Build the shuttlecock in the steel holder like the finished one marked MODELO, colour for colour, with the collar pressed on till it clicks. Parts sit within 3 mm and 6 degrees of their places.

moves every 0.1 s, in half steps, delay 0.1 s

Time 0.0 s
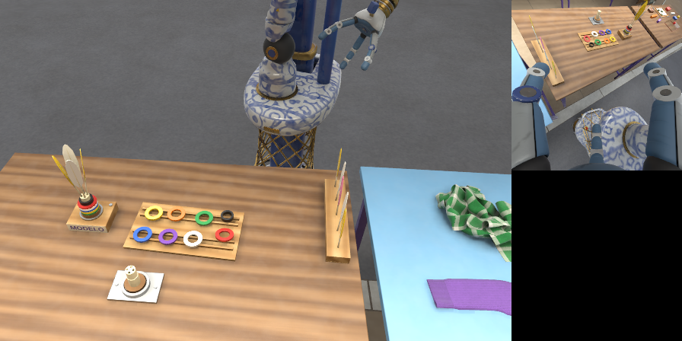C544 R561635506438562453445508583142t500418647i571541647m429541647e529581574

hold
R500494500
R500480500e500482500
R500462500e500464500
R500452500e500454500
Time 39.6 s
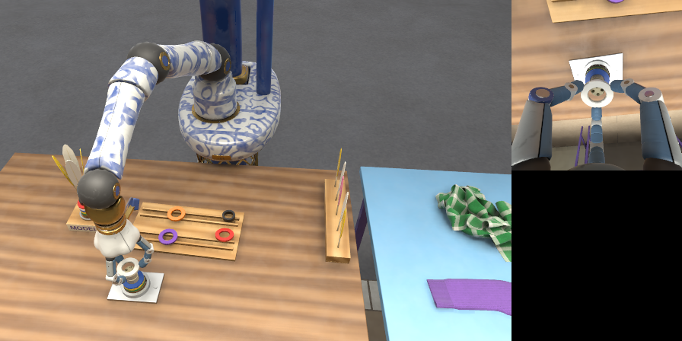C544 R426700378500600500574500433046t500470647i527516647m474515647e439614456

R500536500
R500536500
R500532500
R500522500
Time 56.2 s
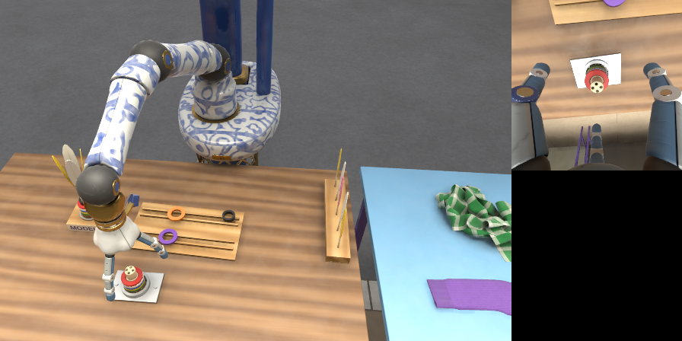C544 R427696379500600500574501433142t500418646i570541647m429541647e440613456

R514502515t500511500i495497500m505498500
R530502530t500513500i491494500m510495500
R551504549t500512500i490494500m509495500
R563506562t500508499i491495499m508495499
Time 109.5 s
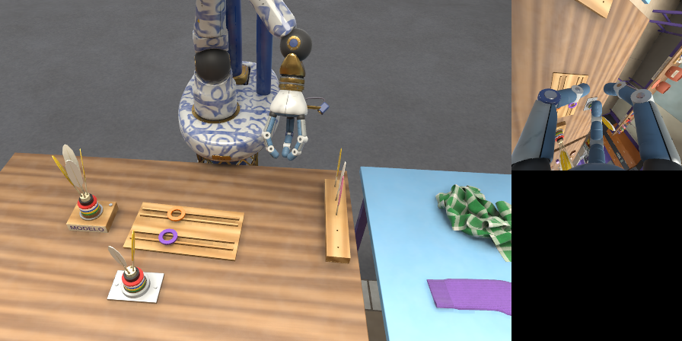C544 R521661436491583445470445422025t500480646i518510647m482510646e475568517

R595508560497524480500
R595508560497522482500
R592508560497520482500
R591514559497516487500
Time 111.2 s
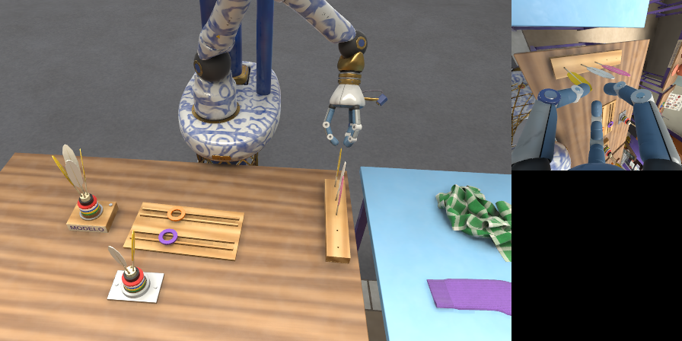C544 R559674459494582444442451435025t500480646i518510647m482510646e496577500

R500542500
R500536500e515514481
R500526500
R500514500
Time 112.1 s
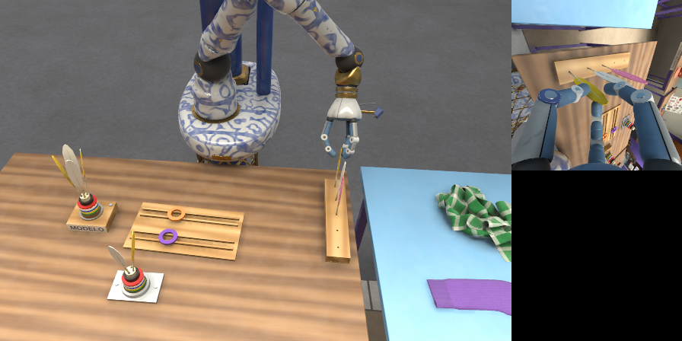C544 R559684459495582444443451434025t500480646i518510647m482510646e499580496

Ri496498500
Rt500504500i496497500m504498500
Ri496497500m504498500
Rt500504500i496497500
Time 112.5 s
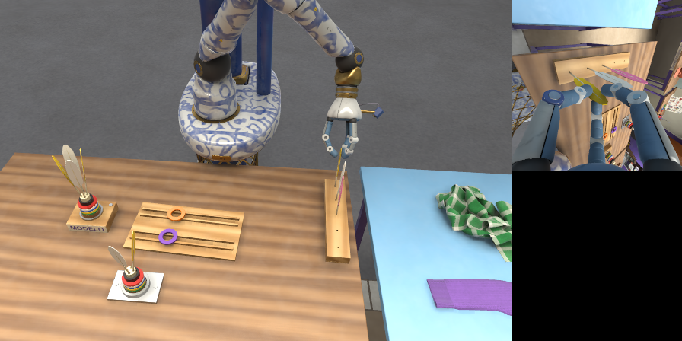C544 R559684459495582444443451434014t500485646i513507647m487507646e499580496

Rt500504500i495498500m504498500
Rt500504501i495498500m504498501
Rt500504501i495498500
Rt500504500i495497500m505497500
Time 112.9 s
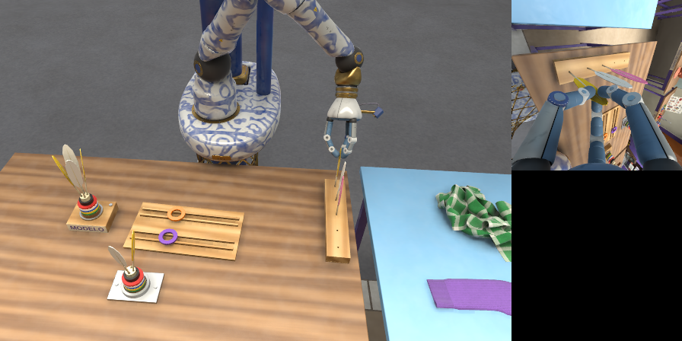C544 R559684459495582444443451434005t500489647i509505647m491506647e499580496

Rt500506499i499499499m501499499
Rt500503498i496498497m505497497
Rt500506496i491495494m510494494
Rt500509494i486492491m515491490
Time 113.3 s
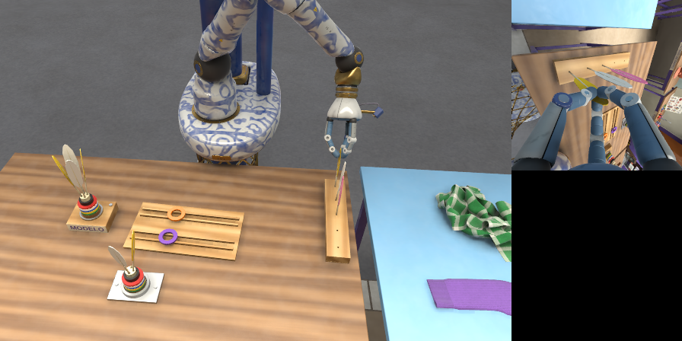C544 R559684459495582444443451434002t500492647i507504647m491505647e499580496

R500494500t500510494i486492491m515491490
R500480500t500510495
R497468500m514492491
R497460500
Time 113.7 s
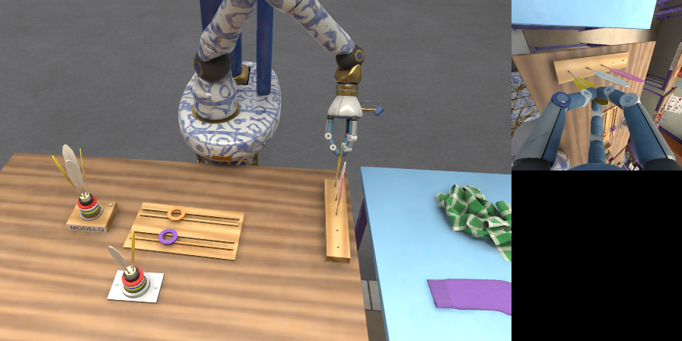C544 R559681459495582443443451434000t500493646i506503646m493504647e498579497

R484458492
R458460479
R430468466
R412478455500500497500
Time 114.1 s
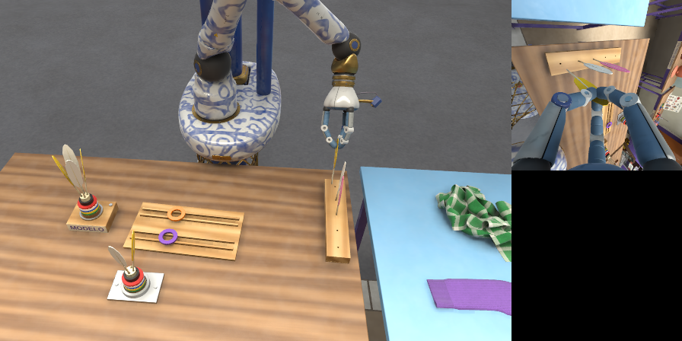C544 R553673457495582443443451434000t500493646i506503646m493505647e492575501

R402486449
R400490449
R400490449502500499500
R400490449500500497500
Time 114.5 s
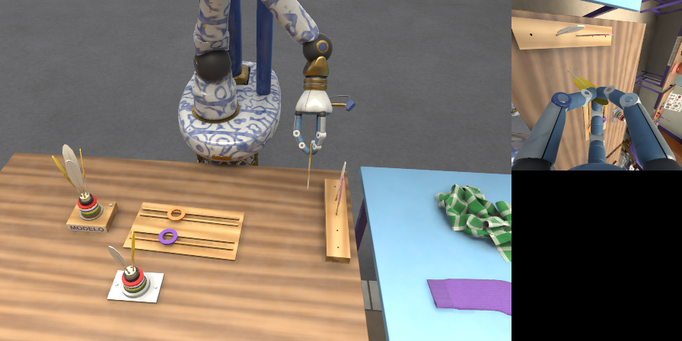C544 R533670446497583444442452434000t500493646i506503646m493505647e479569512

R400488449500500497500
R400488449500500497500
R400490449500500497500
R400490449500500497500
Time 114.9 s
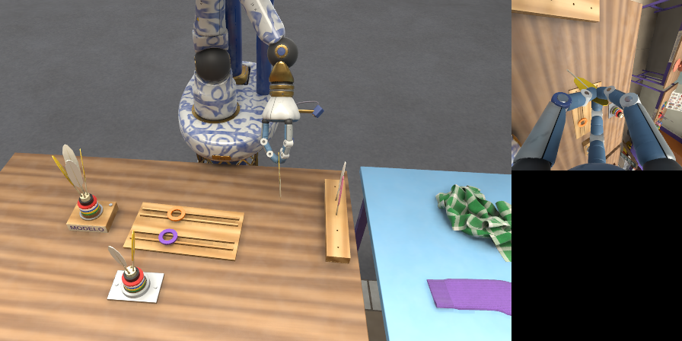C544 R510668434500583444441455433000t500493646i506503646m493505647e472567523

R398488450500500497500
R401488450500500497500
R401490450500500497500
R400490449500500497500
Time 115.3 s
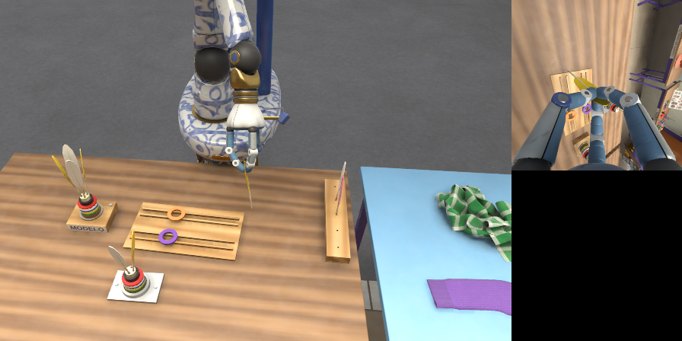C544 R489666424502583445439457433000t500493646i506503646m493505647e469567524

R400488449500500497500
R400488449500498497500
R400488449500498497500
R400488449500500497500
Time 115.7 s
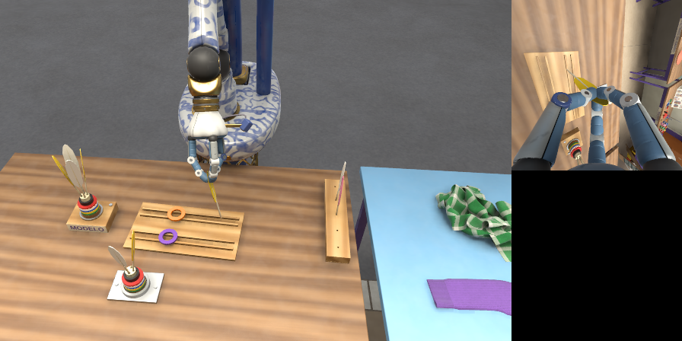C544 R468663413504584445438459433000t500493646i506503646m493505647e467567517

R400488449499500496500
R401490448499498496500
R401490448
R401488448500500497500
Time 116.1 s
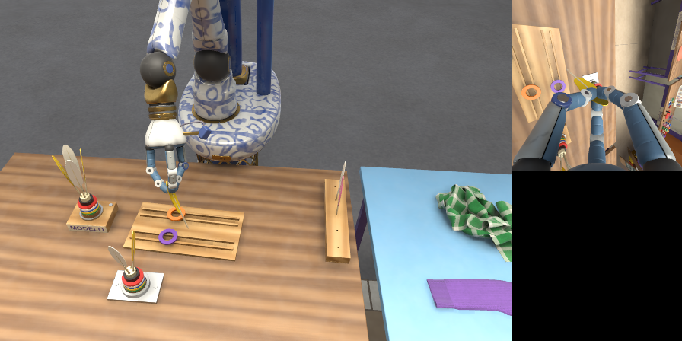C544 R447661403507584446437461432000t500493646i506503646m493505647e463570506

R401488448500500497500e459520443
R403490444
R411492437499500498500
R429494428
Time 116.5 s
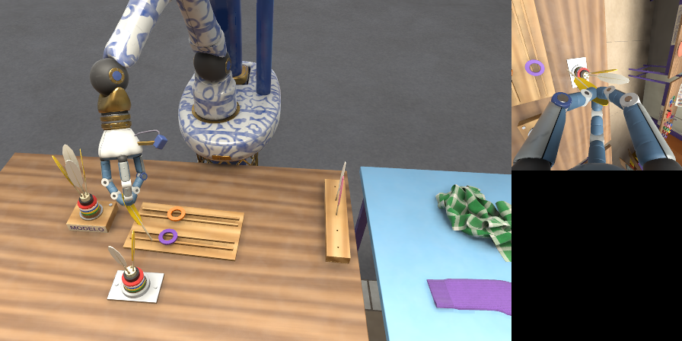C544 R429659393509584446437463432000t500493646i506503646m493505647e456573496

R445498429
R467506442
R482510461
R494510479
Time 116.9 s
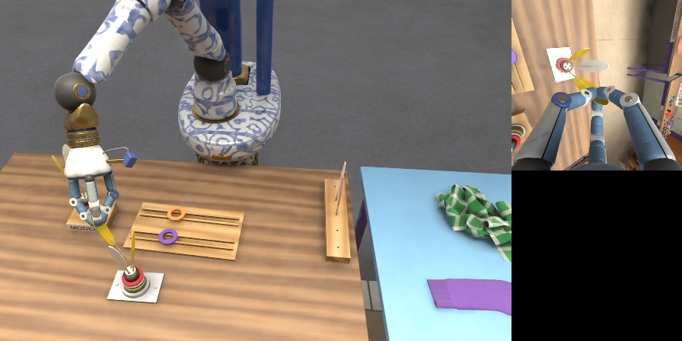C544 R418660379509584446437463432000t500493646i506503646m493505647e449581483

R499506493
R502504499
R500500500
hold
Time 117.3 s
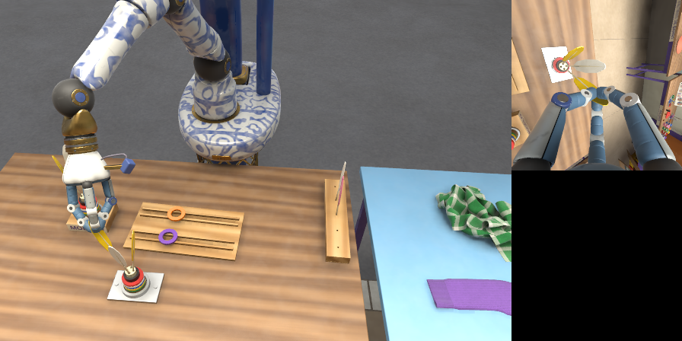C544 R418661378509584446437463432000t500493646i506503646m493505647e448583481

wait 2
R500502500
R500506500
R500510503
R500510503
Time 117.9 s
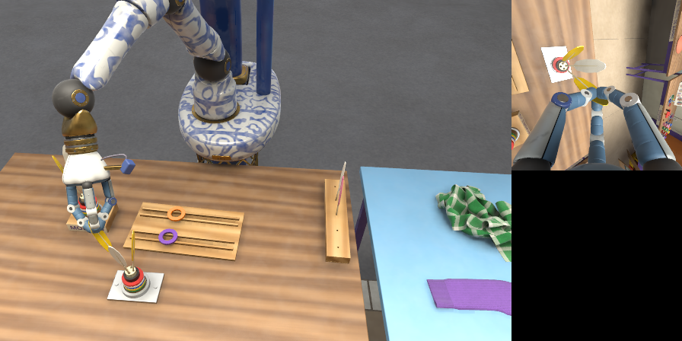C544 R418662378509583446437463432000t500493646i506503646m493505647e448583481

R500510503
R498510501
R498510501
R500508503
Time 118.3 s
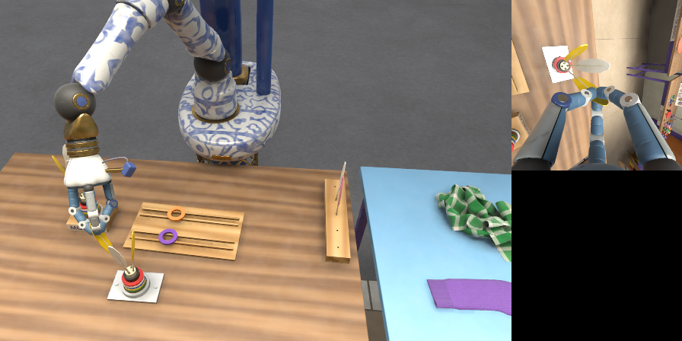C544 R418664378509584446437463432000t500493646i506503646m493505647e448583480

R501508502
R503506500
R503506500
R503504500
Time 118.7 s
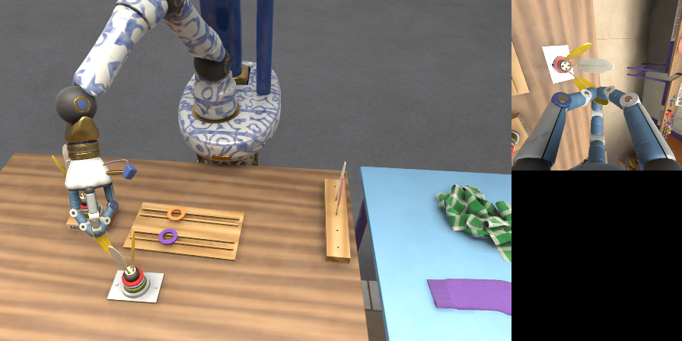C544 R418666378509583446436463432000t500493646i506503646m493505647e447583480

R500504500
R500506500
R500506500
R500504500
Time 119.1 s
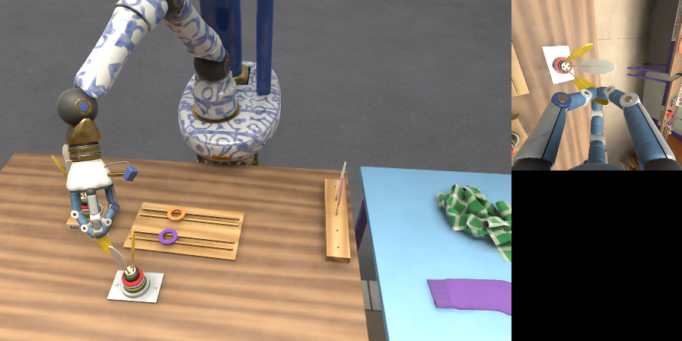C544 R418667378509583446437463432000t500493646i506503646m493505647e447584480

R500504500
R501508502
R500510503
R498510501
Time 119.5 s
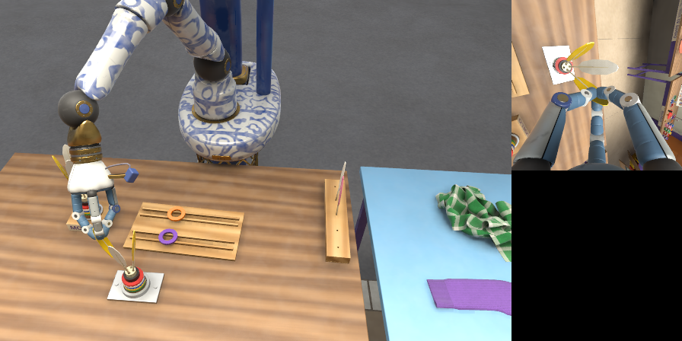C544 R418668378509583446437463432000t500493646i506503646m493505647e447584480

R498508501
R500508503
R500508503
R500506500
